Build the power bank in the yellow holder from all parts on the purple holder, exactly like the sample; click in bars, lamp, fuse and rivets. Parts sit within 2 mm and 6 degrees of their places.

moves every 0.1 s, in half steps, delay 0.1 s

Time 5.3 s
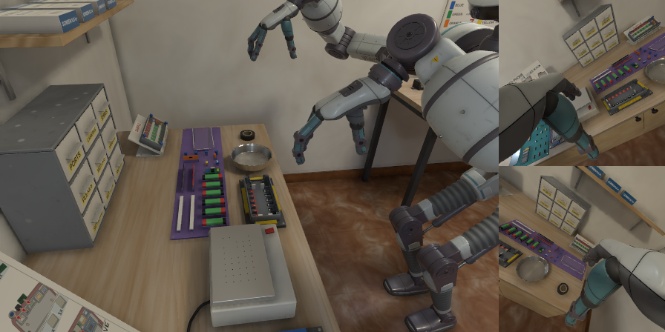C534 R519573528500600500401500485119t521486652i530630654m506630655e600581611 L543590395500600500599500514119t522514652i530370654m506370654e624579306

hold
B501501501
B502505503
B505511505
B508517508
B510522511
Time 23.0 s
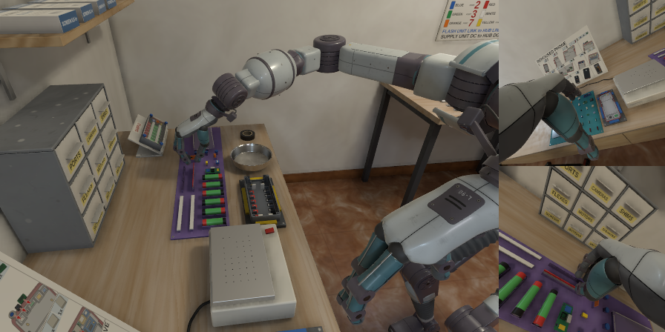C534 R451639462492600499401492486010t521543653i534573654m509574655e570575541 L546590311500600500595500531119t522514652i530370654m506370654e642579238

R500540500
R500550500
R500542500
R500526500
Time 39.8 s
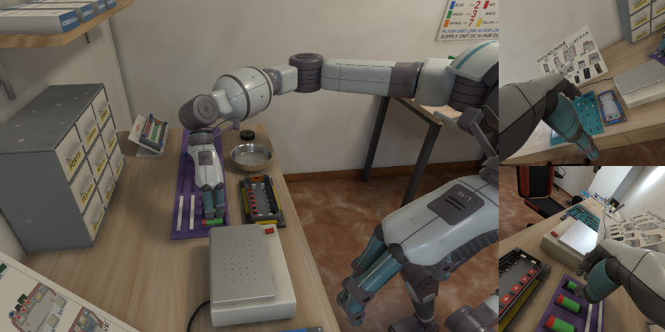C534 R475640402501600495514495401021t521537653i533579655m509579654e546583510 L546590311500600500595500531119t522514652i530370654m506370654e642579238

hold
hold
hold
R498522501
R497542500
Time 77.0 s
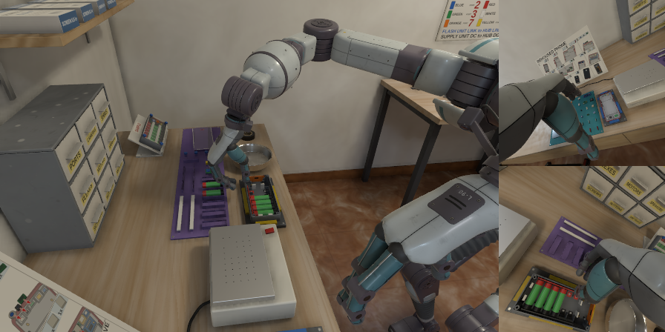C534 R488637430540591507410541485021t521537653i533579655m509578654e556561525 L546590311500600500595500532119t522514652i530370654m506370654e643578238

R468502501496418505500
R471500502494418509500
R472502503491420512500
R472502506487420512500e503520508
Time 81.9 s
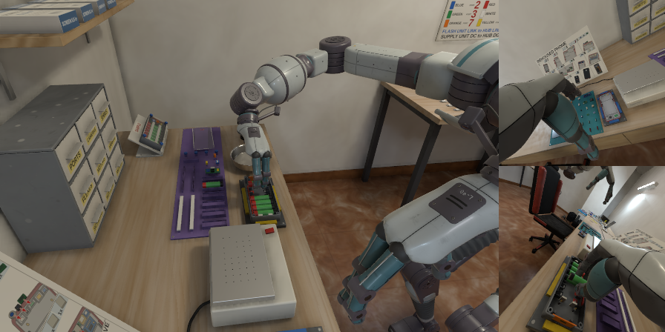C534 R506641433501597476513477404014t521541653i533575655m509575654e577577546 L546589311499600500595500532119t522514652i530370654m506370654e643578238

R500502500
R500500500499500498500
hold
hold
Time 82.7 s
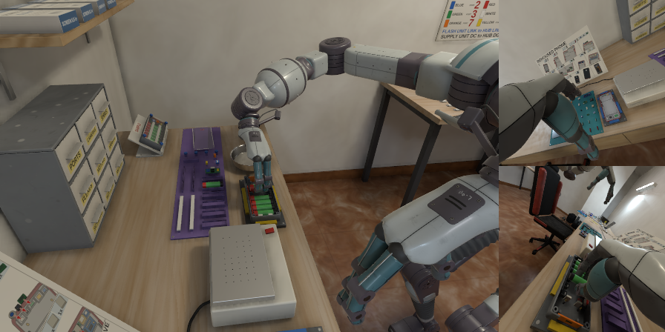C534 R507644433503597476513476404014t521541653i533575655m509575654e578579547 L546590311500600500595500532119t522514652i530370654m506370654e643578238

hold
hold
R500502500
R500506500
R500510500
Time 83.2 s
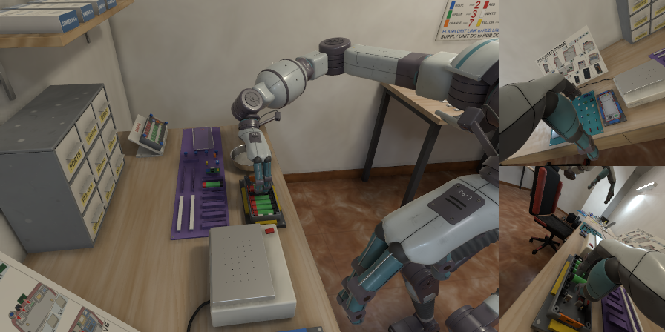C534 R507645433502597476513476404014t521541653i533575655m509575654e578579546 L546590311500600500595500532119t522514652i530370654m506370654e643578238

R500510500
R500510500
R500510500
R500512500
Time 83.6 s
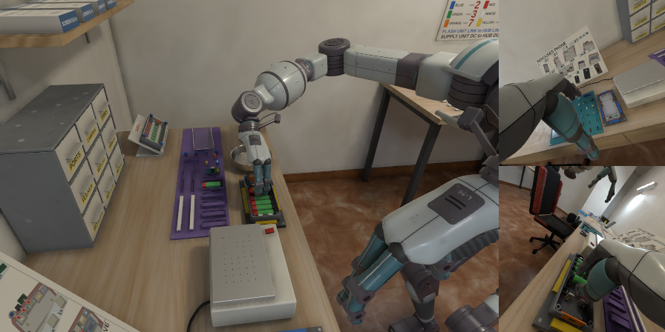C534 R506646433502597475513475404014t521541653i533575654m509575654e577579546 L546590311500600500595500532119t522514652i530370654m506370654e643578238

R500500500
hold
hold
hold
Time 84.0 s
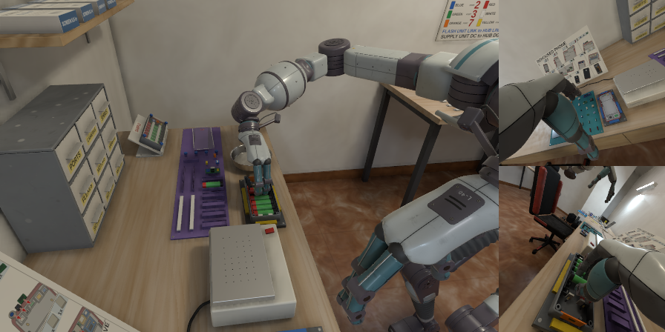C534 R506646433503597475513475404014t521541653i533575654m509575654e577580546 L546590311500600500595500532119t522514652i530370654m506370654e643578238

hold
hold
Rt501505499i500497499m500497499
Rt500501500i500500501m500499500
Rt500499500i500501500m500501500
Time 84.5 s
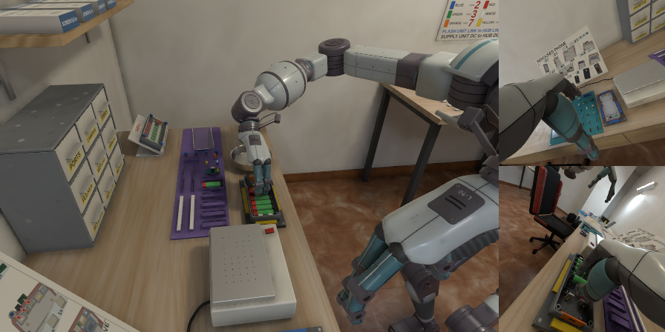C534 R506646433503597476513475404014t521541653i534575654m510575654e577580546 L546590311500600500595500532119t522514652i530370654m506370654e643578238

hold
Rt500500499i500502500m500502500
Rt500499500i500502500
Rt500499500i500503500
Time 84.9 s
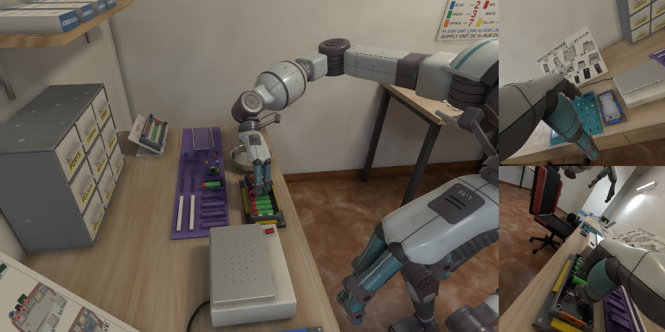C534 R507646433503597476513475404017t521539653i533576654m510577654e577580546 L546590311500600500595500532119t522514652i530370654m506370654e643578238

Ri500503500
R500492500i500503500
R500476500t500499500i500501500
R479464506503502500500m500501500
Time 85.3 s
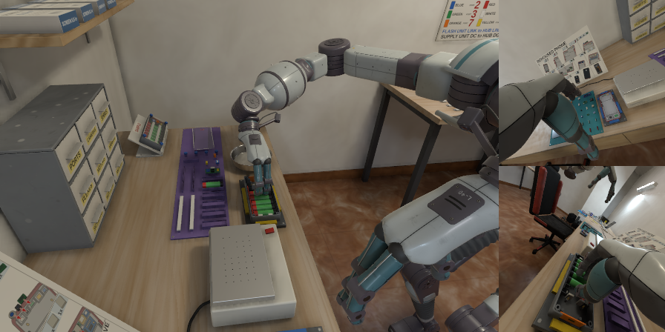C534 R506645433503597476513476404020t521539653i533579654m510578654e577579546 L546590311500600500595500532119t522514652i530370654m506370654e643578238

R446464515510500500500i500499500
R411474525516500501500
R386490531521500502500e433488445
R380500533524500502500e425486434
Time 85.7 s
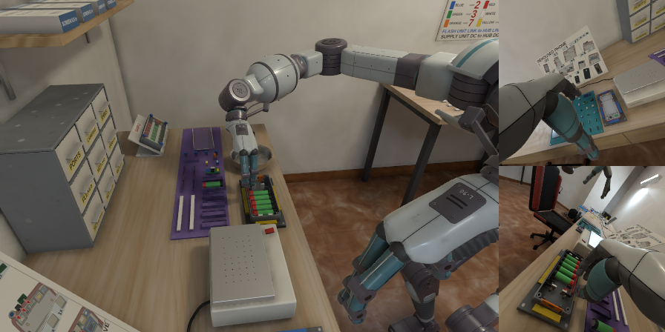C534 R494639436502598483513482402021t521538653i533579654m510579654e573578543 L546589311500600500595501532119t522514652i530370654m506370654e643578238

R384502532525500504500e427486430
R406502525521500504500
R433500518515500504500
R463500510
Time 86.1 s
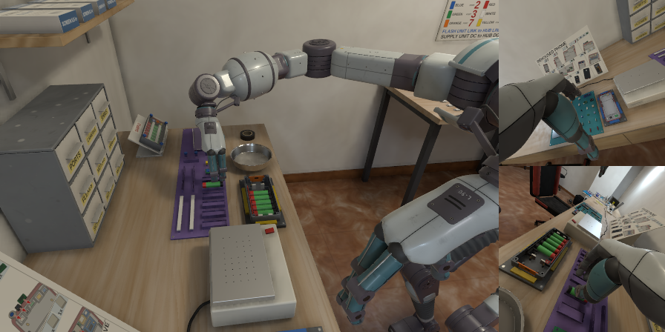C534 R472640442501600497514497401021t521538653i533578654m510579654e559576529 L546590311500600500595500532119t522514652i530370654m506370654e643578238

R484500505
R497500502503500500500
hold
R500500500
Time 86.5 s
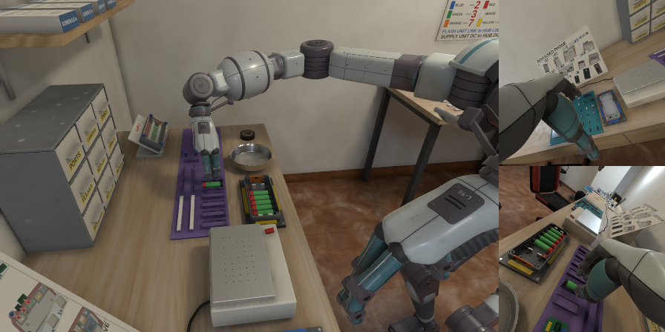C534 R469639444501600500514500401021t521538653i533578654m510579654e556576526 L546590311500600500595500531119t522514652i530370654m506370654e643578238

hold
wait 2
Re500490500
Re500476500
Re499468498
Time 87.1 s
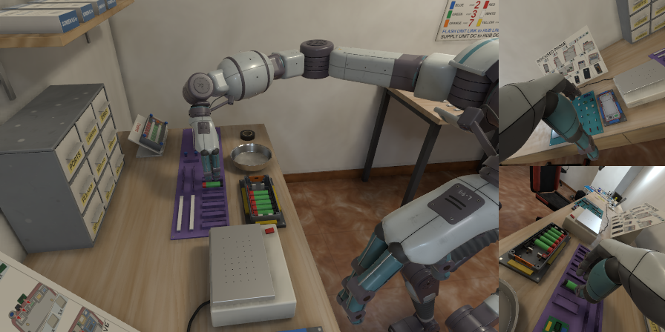C534 R469640444500600500514500401021t521538653i533578654m510579654e556575526 L546590311500600500595500532119t522514652i530370654m506370654e643578238

Re498466497
Re496468495
R500500500e499466496
Re499468496
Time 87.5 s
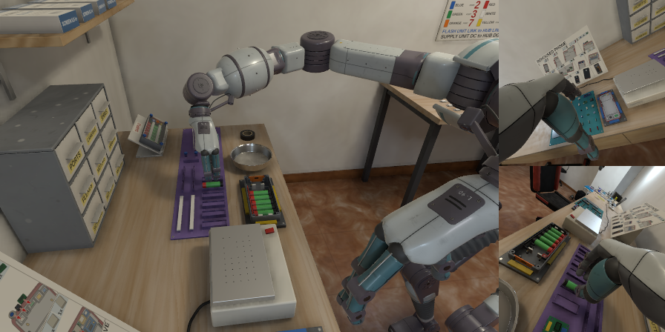C534 R469640444500600500514500401021t521538653i533578654m510579654e556569525 L546590311500600500595500532119t522514652i530370654m506370654e643578238

hold
hold
hold
hold
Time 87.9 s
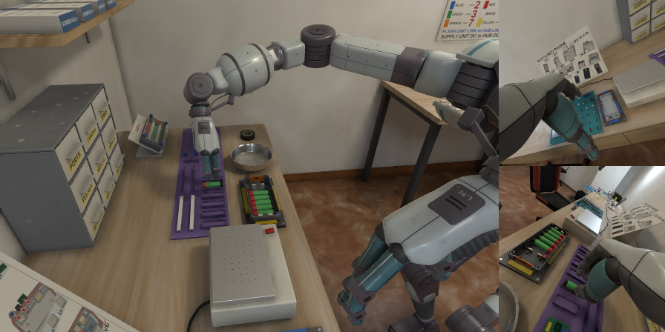C534 R469639443500600500514500401021t521538653i533578654m510579654e555565524 L546590311500600500595500532119t522514652i530370654m506370654e643578238

R500522500
R498542501e496510495
R500554503e498516497
R498546501e498514497
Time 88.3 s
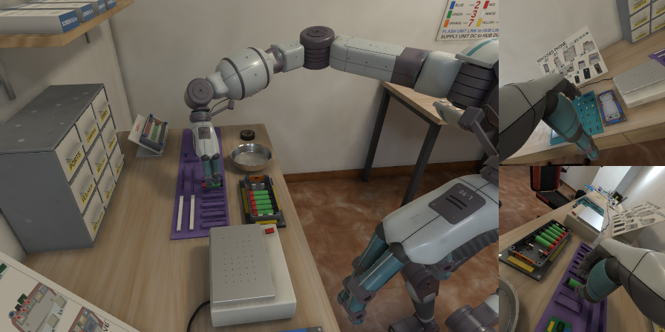C534 R469645444500600500514500401021t521538653i533578654m510579654e555566524 L546589311500600500595500532119t522514652i530370654m506370654e643578238

R502530499e499510498
hold
hold
hold
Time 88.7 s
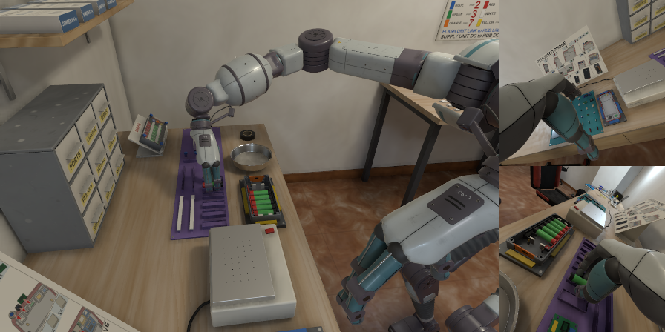C534 R469650444500600500514500401021t521538653i533578654m510579654e554568523 L546590311500600500595500531119t522514652i530370654m506370654e643578238

Rt501501500i500499500m499498500
Rt501505500i500496500m499495500
Rm500495500
Rt500504500i500496500m500495500
Rt500502499i500499500m500499499
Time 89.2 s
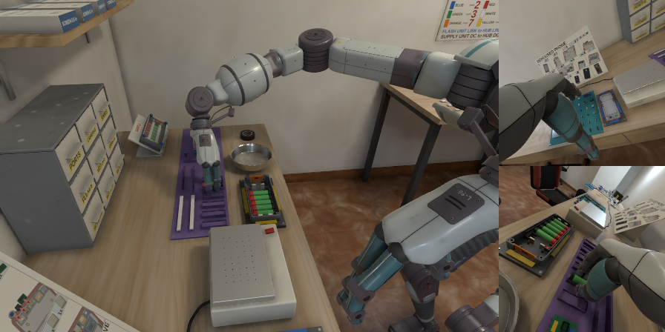C534 R469650444500600500514500401016t521540653i533576655m509576655e554568523 L546590311500600500595500532119t522514652i530370654m506370654e643578238

Rt501507498i500498499m500497498
Rt501511496i499496498m500495497
Rt501511497
R500496500t501511497i499495499m499494498
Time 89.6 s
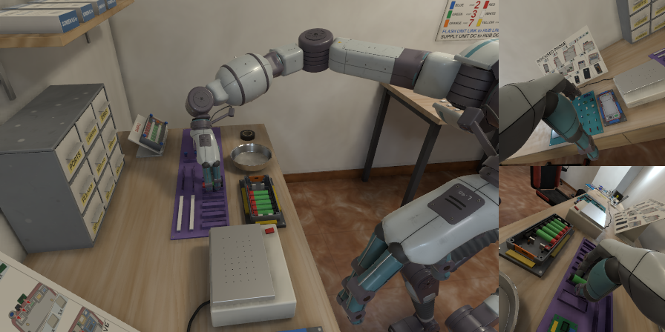C534 R469650444500600500514500401014t522541653i534576654m509575654e554568523 L546590311500600500595500532119t522514652i530370654m506370654e643578238

R500482500
R504466499
R529450496
R560446490e536474541
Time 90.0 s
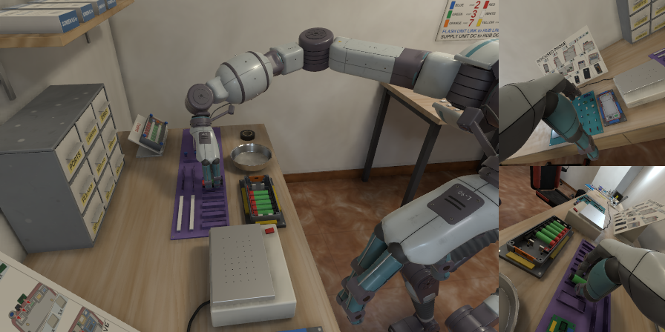C534 R469647444500600500514500401013t522541653i533576655m509575654e555567524 L546590311500600500595500532119t522514652i530370654m506370654e643578238

R596460485e555478559
R622480479e566492568
R629496478497500500500e565502566
R619502478e559506555
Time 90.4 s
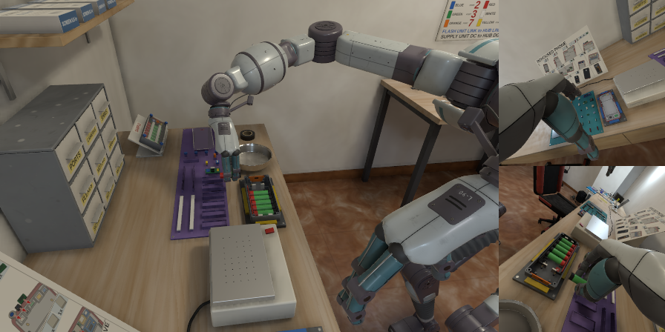C534 R487639441500600501514501401013t522541653i533575655m509575654e565563535 L546590311500600500595500531119t522514652i530370654m506370654e643578238

R586512485
R548516491
R518512497
R504506499
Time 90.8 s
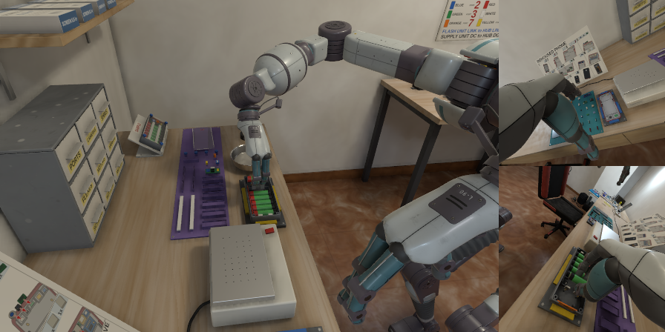C534 R505640438499600500513500401013t522541653i533575655m509575654e574565543 L546589311500600500595500532119t522514652i530370654m506370654e643578238

hold
R500500500
hold
hold
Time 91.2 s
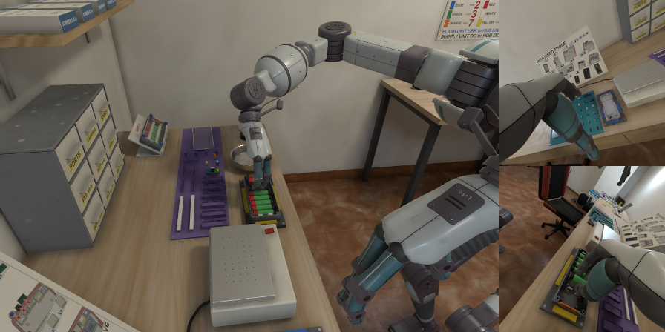C534 R506641438500600499514499401013t522541653i533575655m509575654e574565544 L546590311500600500595500532119t522514652i530370654m506370654e643578238

R499512498
R497520500502498499500
R497518500
hold
hold
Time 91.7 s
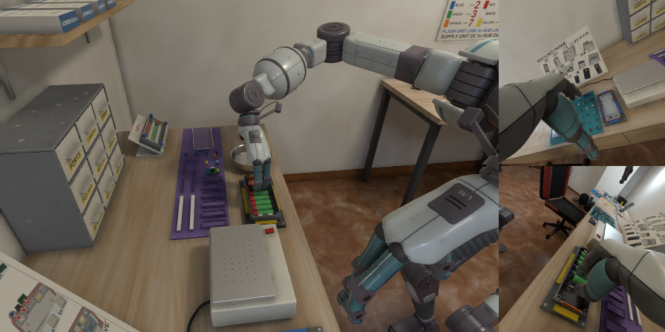C534 R506644438501600500515500401013t522541653i533575655m509575654e573566543 L546590311500600500595500532119t522514652i530370654m506370654e643578238

hold
R500502500
R500506500
R500510500
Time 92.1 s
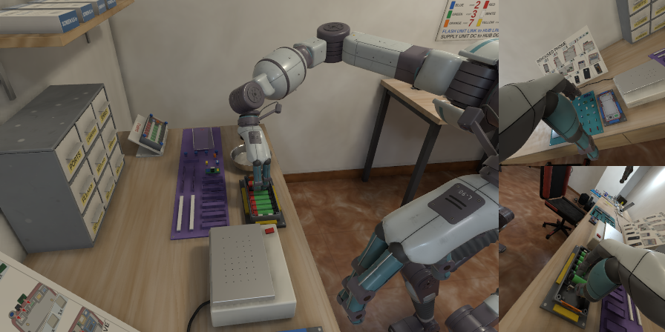C534 R506644438500600500515500401013t522541653i533575655m509575654e573566543 L546590311500600500595500531119t522514652i530370654m506370654e643578238

R500510500
R500510500
R500500500
hold
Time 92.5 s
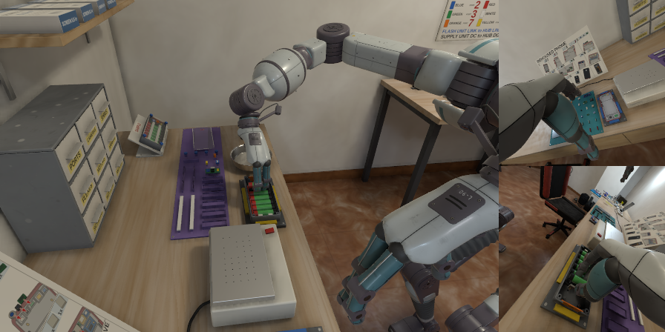C534 R506645438501600500514500401013t521541653i533574654m509574654e573566542 L546589311500600500595500531119t522514652i530370654m506370654e643578238

hold
hold
hold
hold
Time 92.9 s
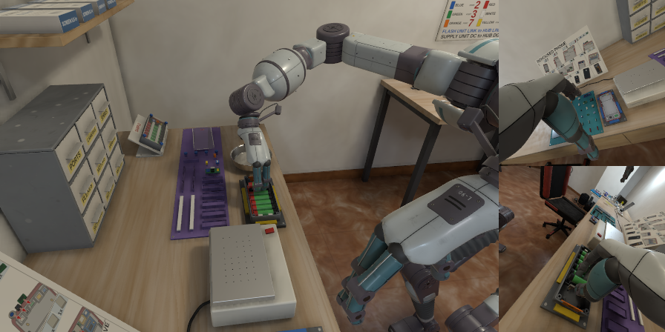C534 R506645438501600500515500401013t521541653i533575655m509574654e573566543 L546590311500600500595500532119t522514652i530370654m506370654e643578238

Rt500506499i500498499m500498499
Rt500499500i500499500m500499500
Ri500501500m500501500
hold
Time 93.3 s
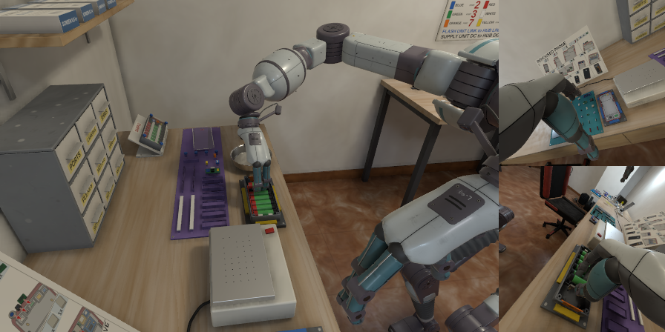C534 R506645438501600500515500401015t521540653i533575654m509575655e573566543 L546590311500600500595500532119t522514652i530370654m506370654e643578238

Rt500500499i500502500m500501500
Rt500499500i500502500m500502500
Rt500498500i500503500m500502500
Rm500502500
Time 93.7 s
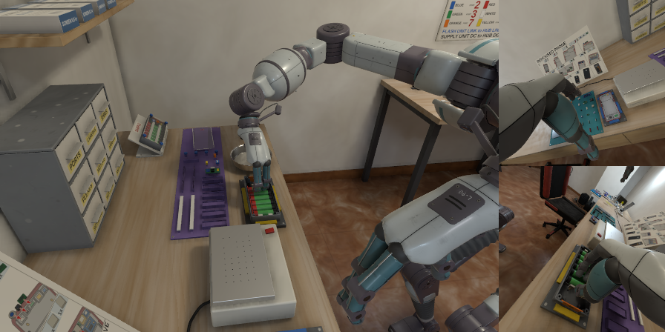C534 R506645438501600500515500401017t521539653i533576654m509576655e573566543 L546590311500600500595500532119t522514652i530370654m506370654e643578238

R500492500i500503500
R500480500
R500472500i500501500m500501500
R500470500501500502500
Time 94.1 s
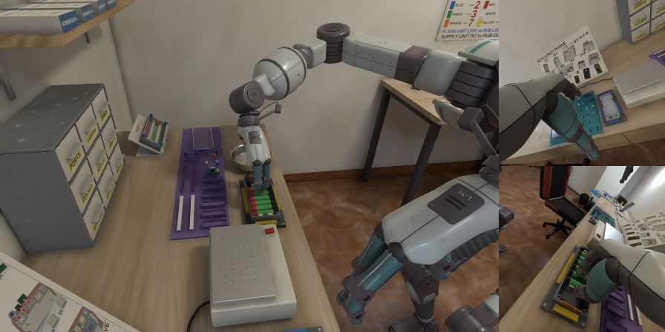C534 R506643438500600500514500401021t521538653i533579654m509578655e573566543 L546590311500600500595500532119t522514652i530370654m506370654e643578238

R500476500i500499500
hold
hold
R500500500
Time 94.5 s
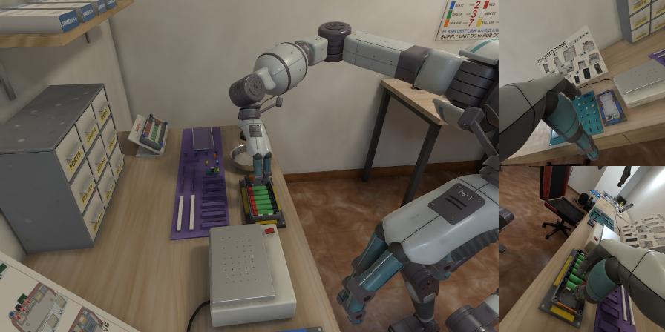C534 R506639438500600500515500401021t521538653i533579654m509579655e574565543 L546590311500600500595500532119t522514652i530370654m506370654e643578238

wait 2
Rt500498501i500503501m500499499
Rt500487503i499515504m499491493
Rt500470503i495532503m498478472
Rt501461500i491541498m499479455
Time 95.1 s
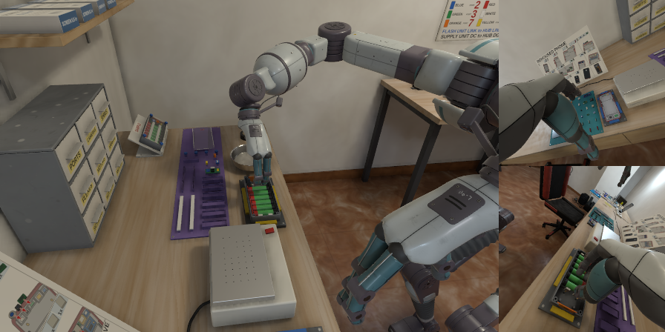C534 R506639438500600500515500401031t521530655i533589658m508572649e574565543 L546590311500600500595500532119t522514652i530370654m506370654e643578238

Rt500463496i492534495m500490454
Ri494519495m501497473
Rt500489497i496507498m501499486
Rm501499494
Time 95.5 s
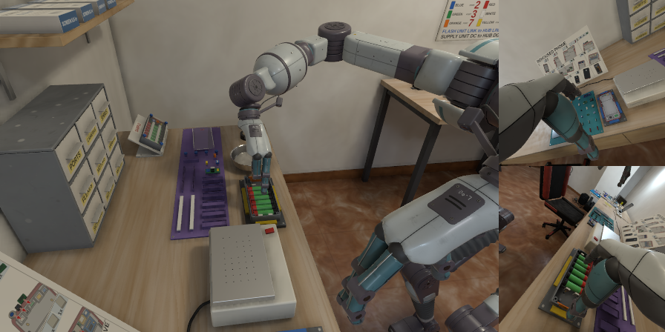C534 R506639438500600500514500401081t521490653i524628653m508555599e574565543 L546590311500600500595500532119t522514652i530370654m506370654e643578238

hold
R498494501500502500500t500507501i500497501
R495482504501506502500t500511501i500495501m500500499
R484476512506520501500t500513501i500492501
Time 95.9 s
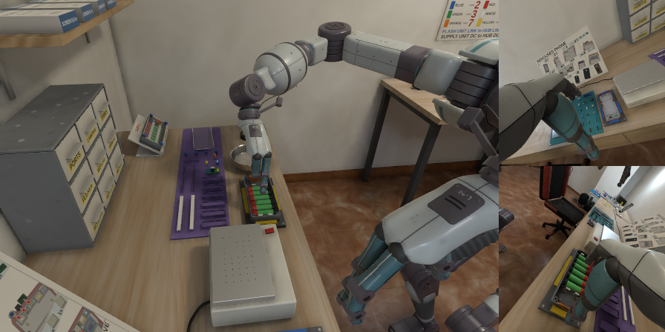C534 R506638438500600500514500401082t521489652i521627654m509554594e574565543 L546590311500600500595500532119t522514652i530370654m506370654e643578238

R468482524514538499500t500511500i500492500e508484504
R454490535520554497500t500511500i500494499e506476501
R444494539523564498500t500511500i500495498
R441498545522568496500t500510497i500494499
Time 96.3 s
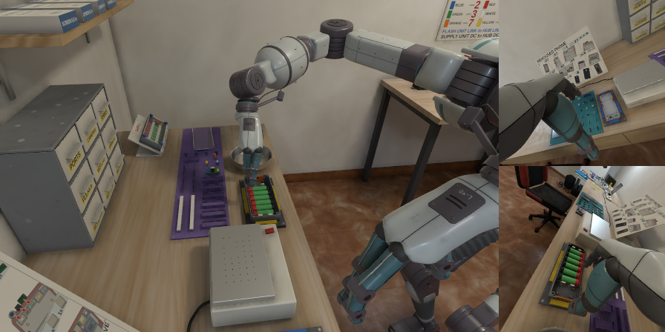C534 R498634444502599511484511402057t521506653i522613655m509554593e575561544 L546590311500600500595500532119t522514652i530370654m506370654e643579238

R439496546516568495500t501510490i500492500
R439498549510570497500t502511483i500491496
R439500551503570500500t502508484i501490490
R440500553496570508500t501507490i502491485
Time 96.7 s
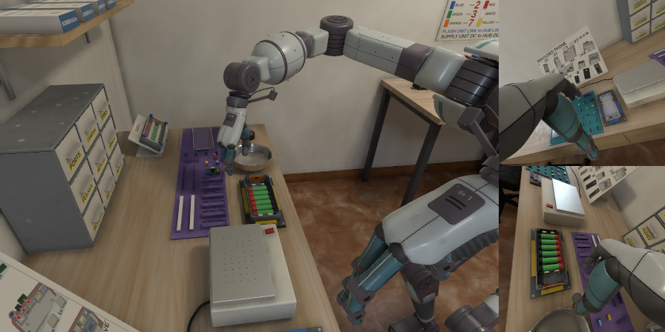C534 R488634452512598517445521419039t523520643i522604654m509554593e574560543 L546590311500600500595500532119t522514652i530370654m506370654e642579238

R443502553491570514500t500507496i502491485
R447502553490568520500t500509499i502491491
R449504551491568524500t500510499i501491496
R452514546493562528500t500505500i501490499
